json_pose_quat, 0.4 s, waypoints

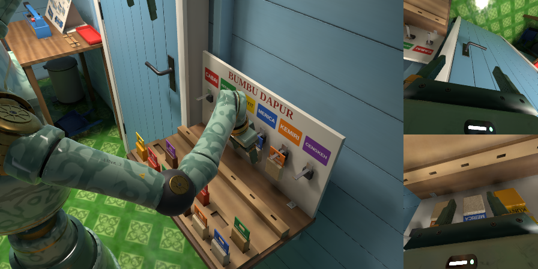R 605 -282 126, 33 -1 -94, 0 100 -1, 71. L 522 164 445, 18 14 -97, -16 98 11, 110. Base. Camera 98 -777 780, 44 63 -64, 82 -57 0
{"right": {"position": [0.605, -0.282, 0.126], "rotation": [0.170, -0.001, 0.985, -0.006], "gripper": 0.071}, "left": {"position": [0.522, 0.164, 0.445], "rotation": [0.096, -0.075, 0.991, 0.063], "gripper": 0.110}, "base": [0.000, 0.000, 0.000]}

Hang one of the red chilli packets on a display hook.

{"right": {"position": [0.440, -0.282, 0.112], "rotation": [0.157, 0.010, 0.988, 0.001]}, "left": {"rotation": [0.096, -0.075, 0.991, 0.064]}}
